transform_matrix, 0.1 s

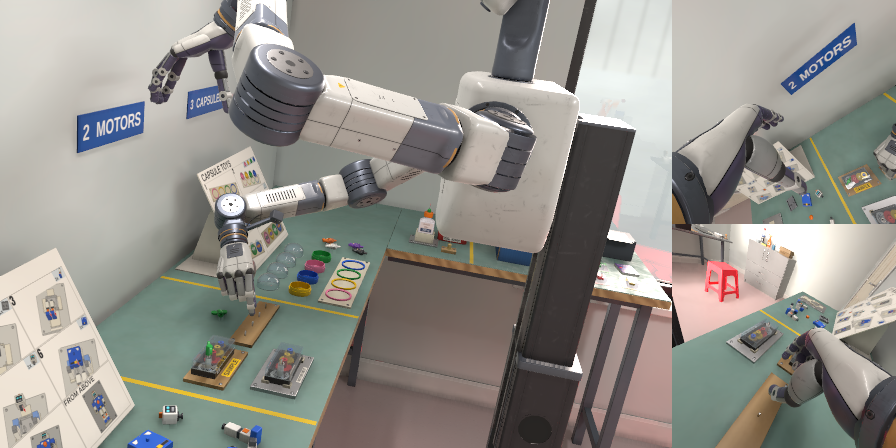R 477 -38 80, -34 14 -93, -24 95 23, 30, tips 15 16 124, 15 78 125, 6 44 74, -10 40 66, -21 39 59. L 568 126 514, 0 0 -100, -100 0 0, 96, tips 15 12 123, 21 -106 124, 4 -106 125, -13 -107 122, -28 -104 102. Camera 133 1205 688, 14 -94 -30, -97 -19 13
right matrix: -0.909 -0.235 -0.345 0.477 -0.296 0.946 0.136 -0.038 0.294 0.225 -0.929 0.080; gripper: 0.030; thumb: 0.015 0.016 0.124; index: 0.015 0.078 0.125; middle: 0.006 0.044 0.074; ring: -0.010 0.040 0.066; little: -0.021 0.039 0.059
left matrix: 0.000 -1.000 0.000 0.568 -1.000 0.000 -0.001 0.126 0.001 0.000 -1.000 0.514; gripper: 0.096; thumb: 0.015 0.012 0.123; index: 0.021 -0.106 0.124; middle: 0.004 -0.106 0.125; ring: -0.013 -0.107 0.122; little: -0.028 -0.104 0.102

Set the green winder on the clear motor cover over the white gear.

right matrix: -0.930 -0.065 -0.362 0.489 -0.139 0.973 0.182 -0.050 0.340 0.220 -0.914 0.080; thumb: 0.015 0.015 0.124; index: 0.015 0.078 0.126; ring: -0.011 0.040 0.066
